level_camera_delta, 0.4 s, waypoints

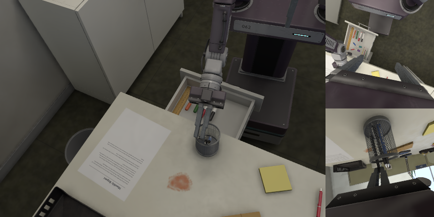R 21 831 407, -27 35 -90, 96 0 -29, 8. L 332 585 589, 0 100 0, 94 0 -33, 110. Camera 1219, -10 85 52, 99 11 0

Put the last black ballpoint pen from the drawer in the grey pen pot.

R500510502500500501497 L500500500
